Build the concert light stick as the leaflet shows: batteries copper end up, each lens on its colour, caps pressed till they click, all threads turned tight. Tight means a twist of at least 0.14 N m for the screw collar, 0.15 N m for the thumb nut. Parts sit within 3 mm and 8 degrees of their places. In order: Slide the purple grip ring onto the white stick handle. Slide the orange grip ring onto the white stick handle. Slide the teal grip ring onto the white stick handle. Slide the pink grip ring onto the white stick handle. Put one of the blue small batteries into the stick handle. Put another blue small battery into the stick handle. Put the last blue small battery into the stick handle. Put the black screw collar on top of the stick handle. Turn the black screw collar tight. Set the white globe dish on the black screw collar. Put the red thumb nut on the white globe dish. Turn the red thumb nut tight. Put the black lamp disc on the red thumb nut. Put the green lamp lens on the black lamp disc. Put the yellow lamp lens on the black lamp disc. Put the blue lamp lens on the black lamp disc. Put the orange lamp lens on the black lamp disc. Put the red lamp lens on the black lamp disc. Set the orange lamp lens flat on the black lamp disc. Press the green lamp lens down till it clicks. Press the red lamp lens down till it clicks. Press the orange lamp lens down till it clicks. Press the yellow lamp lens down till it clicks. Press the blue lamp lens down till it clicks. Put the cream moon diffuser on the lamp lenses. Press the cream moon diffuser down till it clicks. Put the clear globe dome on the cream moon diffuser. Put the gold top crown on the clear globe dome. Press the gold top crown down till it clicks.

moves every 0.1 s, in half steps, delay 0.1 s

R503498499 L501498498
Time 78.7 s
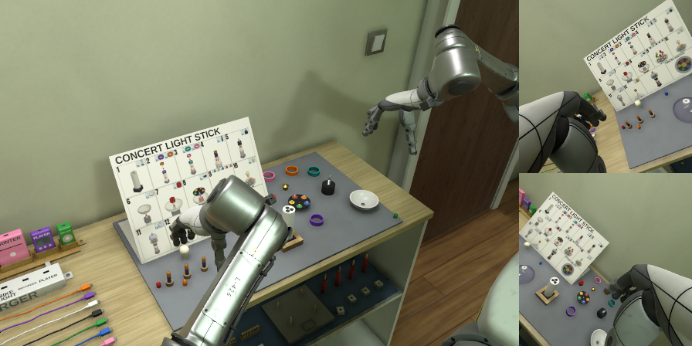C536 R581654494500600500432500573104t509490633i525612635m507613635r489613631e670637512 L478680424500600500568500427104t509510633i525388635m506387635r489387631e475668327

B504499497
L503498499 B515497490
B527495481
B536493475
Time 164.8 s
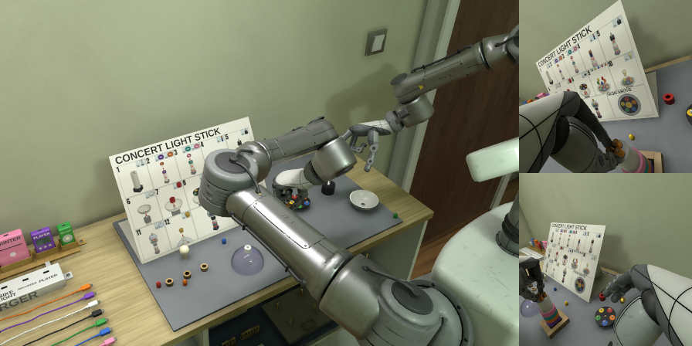C536 R571700538465578448417500556084t511502634i525603635m506603635r489543571e659602514 L524712500496600502592504462002t516464634i518440635m507452568r488453560e489641431

R489548554531484482500t501506500i500490500m500489500 L499492497500504500500t499503500i499497500
R491550555533484483500t501505500i500490500m500489500 L497476492503504499500t499507500i499492500m500500502r500501503
R491548555533486483500t501504500i500495500m500495500 L484460485505504498500t499507500i499491500m500503505r500501505
R490548552534486485500t501504500i500495500m500496500 L459460467512512492500t499504500i499493500m500501507r500501506
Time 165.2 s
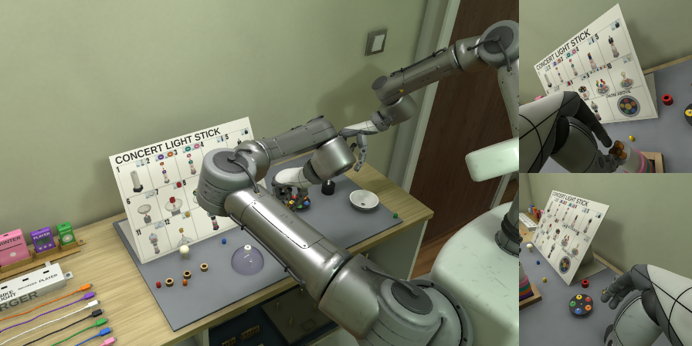C536 R569711551482592464411500545061t512512634i525590635m506589635r489543571e645605517 L524710500496600502591504459007t516467634i517436635m507452569r488453560e488639430

R489550549534486485500t501503500 L435470448518520488500t500501500m500500504r500501506
R491550539533486487500t500503500m500497500 L421474438523522486500t500499500m500500502r501501505
R493550527532486489500t500500501m501500500 L418476437524522484500m500500502r501502504
R499542514526488493500t500503500i500498500m500499500 L419476438522524483500
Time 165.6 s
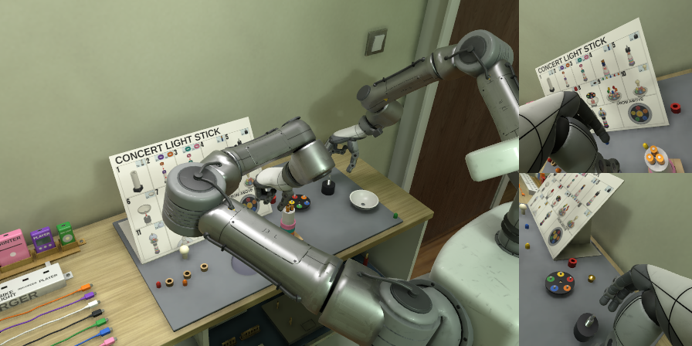C536 R567723563495599485406500535053t513516634i525585635m506585635r489543571e634611519 L512702491504599515586504448014t515471634i516429635m507453575r489455568e473636408

R499526504519492495500t500501500i500499500m500501500 L421476438520524482500m500500502r500501502
R501512498512498498500 L421476438519524480500m499500502
R501502496504500500500t500499500i500501500 L420476440520524478500m499500502
L419476440520524478500m500500502
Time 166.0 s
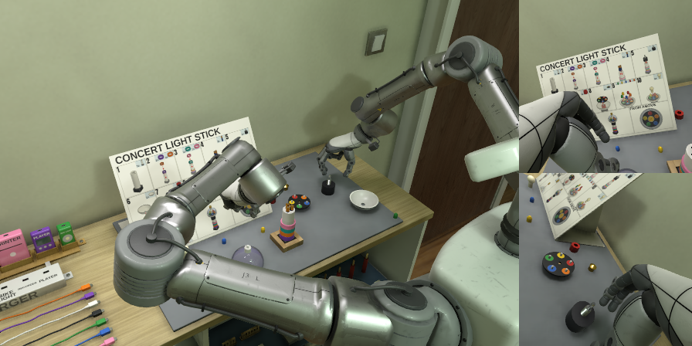C536 R567730566499600500404499529051t513518634i525584635m507585635r489543571e630614519 L495697478521594527575502434013t515470634i516429635m507454577r489457571e463638372

L420478442518524477500m500499502
L419478444518524477500m500499502
L418478448518522477500
L429480457514518480500
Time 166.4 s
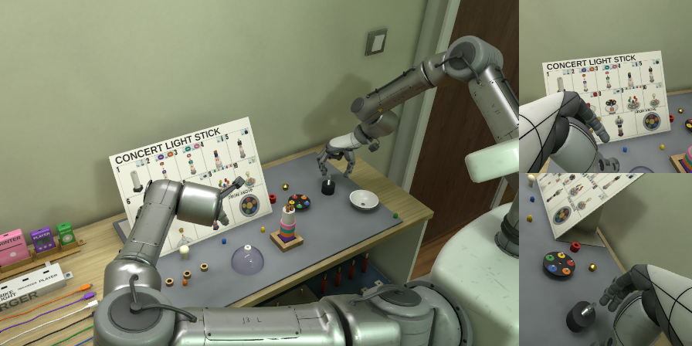C536 R567730565499600500404499529052t513517634i525585635m507585635r489543571e630614519 L479692466541585533562501422013t515470634i516429635m507453579r489457571e464640343

L446486468511514483500
L457488474509514484500e499550480
L462488476508514486500e496582490
Re497506501 L465490475508512486500e496618500
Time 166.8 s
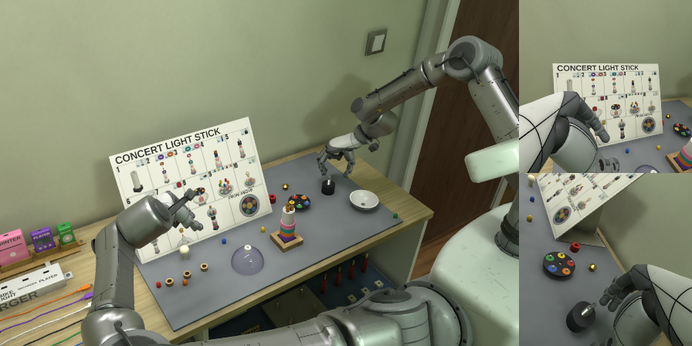C536 R567730565499600500404499529052t513517634i525585635m507585635r489543571e630614519 L466688458555576534552501415013t515470634i516429635m507453580r489457571e466648333

L472494478504508489500e499608508
L486498486
hold
hold
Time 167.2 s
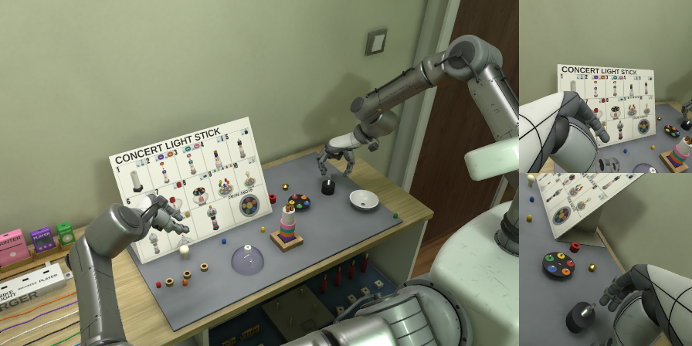C536 R566730565499600500404499529052t513517634i525585635m507585635r489543571e630614520 L460687453562571533547500412013t515470634i516429635m507453580r489457571e466665332

L504498501
hold
hold
R504498501 L504498501
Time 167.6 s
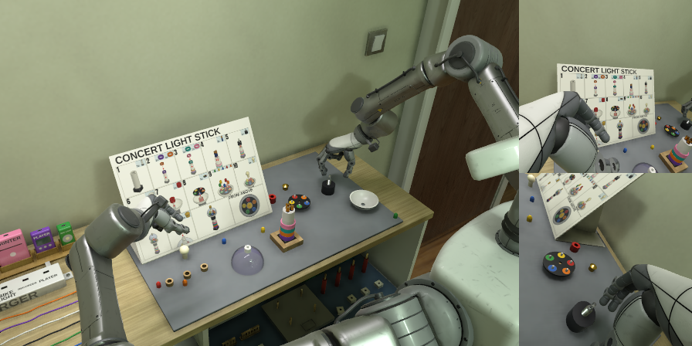C536 R567730565499600500404499529052t513517634i525585635m507585635r489543571e630614520 L461687453562571533547500412013t515470634i516429635m507453580r489457571e466666332

L506498502
R504498500
hold
hold
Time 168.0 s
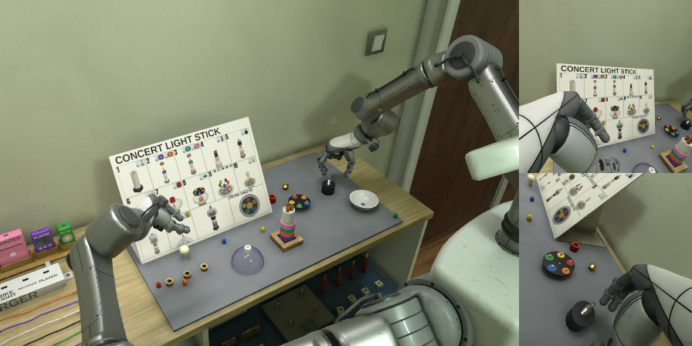C536 R567730566499600500404499529052t513517634i525585635m507585635r489543571e630614520 L461687454562571533547500412013t515470634i516429635m507453580r489457571e466666333

R491504490
R480512479501500498500
R475522475
R478528478e465522501
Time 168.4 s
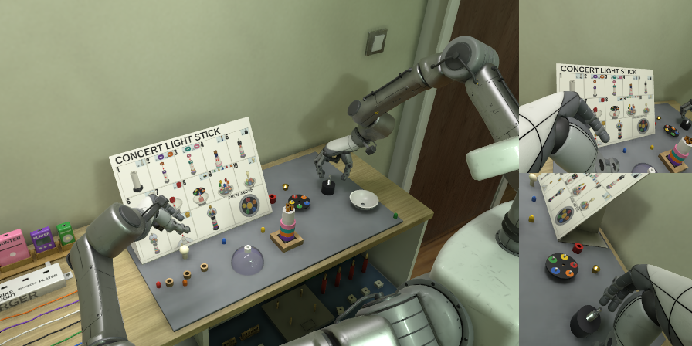C536 R564732563500600500404500529052t513517634i525585635m507585635r489543571e628614519 L461687454562571533547500412013t515470634i516429635m507453580r489457571e466666333

R490530487e476528506
R500526496e486528507
R503514499e492516503
Re495510502
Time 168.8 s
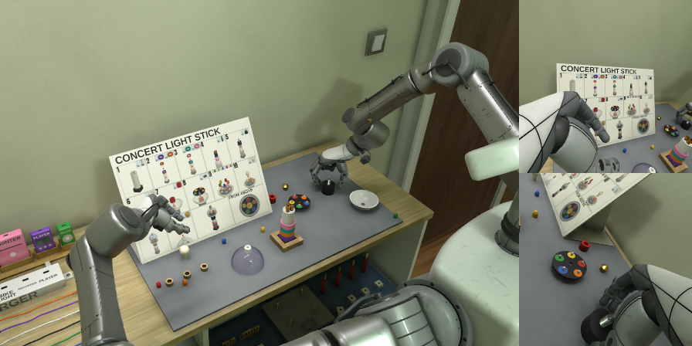C536 R562738561500600500404500529052t513517634i525585635m507585635r489543571e623618520 L461687454562571533547500412013t515470634i516429635m507453580r489457571e466666333

hold
hold
Rt500502500i500498500m500498500
Rt501505500i500495500m500495500
R504500500m500495500
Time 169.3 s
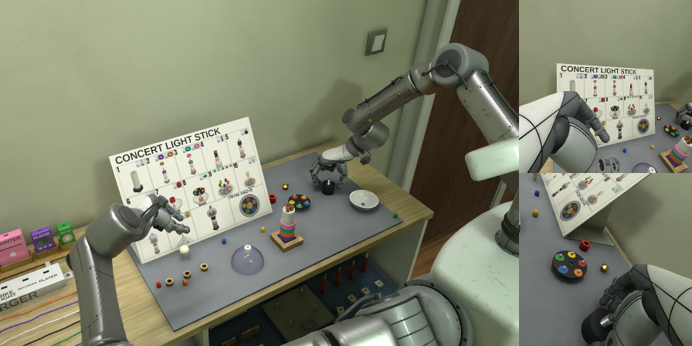C536 R561738561500600500404500529051t513517634i525585635m507585635r489543571e623619520 L461687454562571533547500412013t515470634i516429635m507453580r489457571e466666333

Rt501504500i500495500m500495500
Rt501504500i500495500m500495500
Ri500495500m500495500
Rt500499500i500495500m500499500
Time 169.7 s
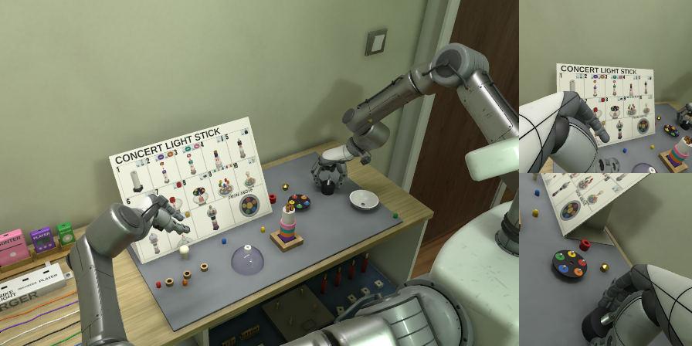C536 R562738561500600500404500529040t514522634i525578635m507578635r489543571e624619520 L461687454562571533547500412013t515470634i516429635m507453580r489457571e466666333

Rt500504499i500498499m500498499
Rt501514497i500496499m500495498r500500498
Rt502521495i499493498m500492497r500500497
R501494498t501515497i499494499m500493498r500500497
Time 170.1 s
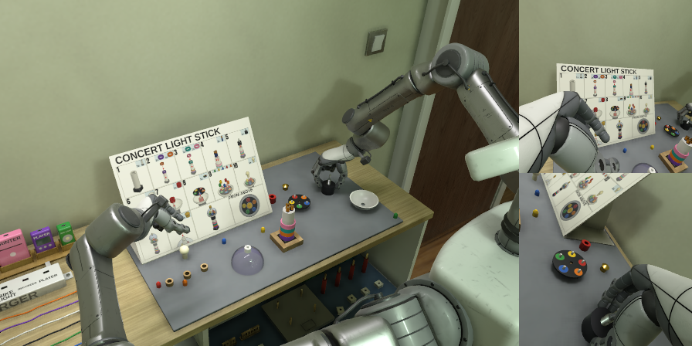C536 R562738561500600500404500529037t514523634i526576635m507577635r489543571e624619520 L461687454562571533547500412013t515470634i516429635m507453580r489457571e466666333

R496476490t501514498i499493499m500492498r500500497
R486458475t501515498r500500497
R472446450500502500500t501515497r500500497
R459442430500504500500t501516496i499492498r500501497
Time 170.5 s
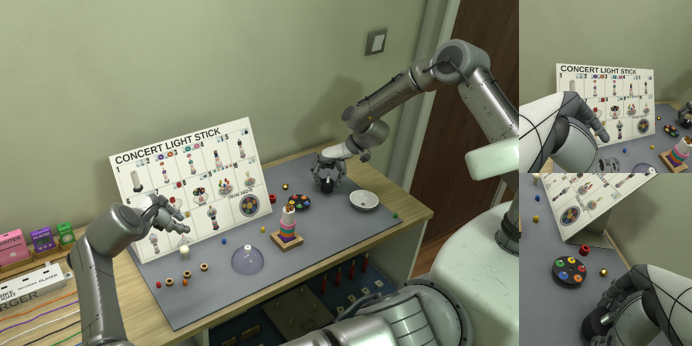C536 R560734558500600500404500529036t514524634i526576635m507577635r489543566e623614518 L461687454562571533547500412013t515470634i516429635m507453580r489457571e466666333

R452442421t501518496i499491498m500490497r500501497
R453444419499502502500t501520495i499490498r500501497
R454444421499502502500t502521495m499489497
R453442423499504502500t502521495r500501498
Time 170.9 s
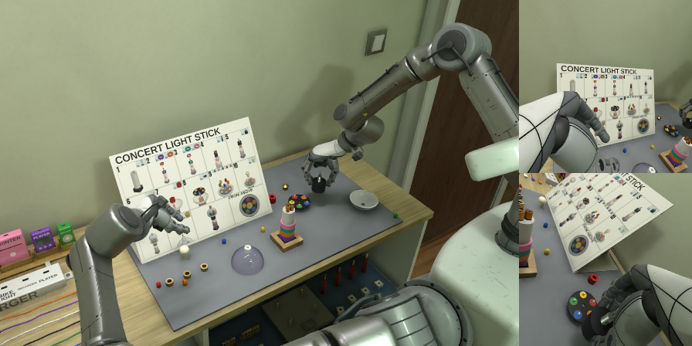C536 R550722542499600501405499531035t514524634i526576635m507576635r489545562e616601508 L461687454562571533547500412013t515470634i516429635m507453580r489457571e466666333

R452442421t502521495
R452444416497502501500t502521494r500502499
R454444417498502499500t502521494
R453444419500504500500t502521495i498490497m500489496
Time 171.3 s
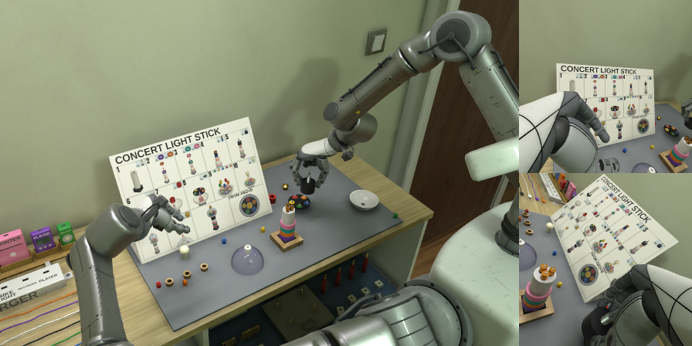C536 R539709524498600500406498534035t514525634i526576636m506576635r489546560e607589493 L461687454562571533547500412013t515470634i516429635m507453580r489457571e466666333

R452458416501504498500t501520495
R453474419499504497500t501520495
R466496439t501521495
R480512464500502500500t501521495i499490498
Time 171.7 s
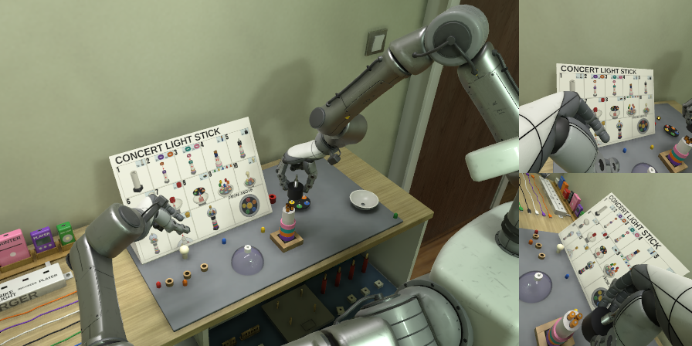C536 R528701506500600500407500537035t514524634i525576635m506576635r489547560e595581471 L461687454562571533547500412013t515470634i516429635m507453580r489457571e466666333

R493512484t501521495
Rt501521495
Rt501521495
Rt501521495
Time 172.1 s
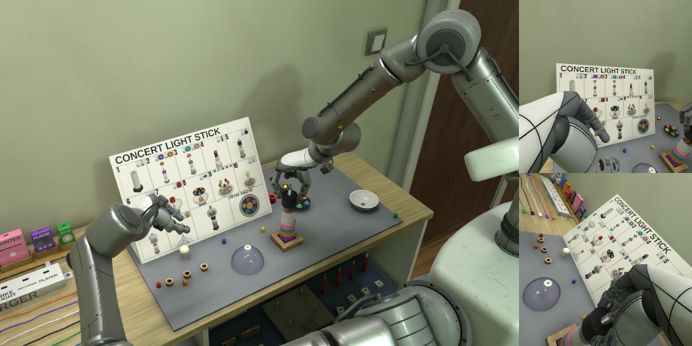C536 R525703501500600500407500538035t514524634i526576635m506576635r489547560e592582467 L461687454562571533547500412013t515470634i516429635m507453580r489457571e466666333

Rt501521495
R504500501t501521495
R504504501t501521495
R504508501t501521495
